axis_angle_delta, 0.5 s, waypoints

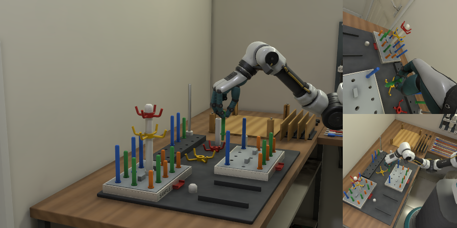R 490 -307 187, 9 -9 -99, 96 29 6, 3, tips 15 36 124, 24 54 125, 6 55 125, -10 41 56, -22 41 51. Base. Camera 678 1271 541, -1 -98 -22, -100 1 0

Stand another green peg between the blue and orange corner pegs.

position: -5.5 8.4 -3.3; rotation: 0.03 0.03 1.00 17.0; gripper: 0.0; thumb: 0.1 1.4 -0.5; index: -0.2 -0.8 -0.3; middle: -0.1 -0.6 -0.3; ring: -0.1 0.2 -0.1; little: 0.0 0.0 0.0
base: 0.0 0.0 0.0
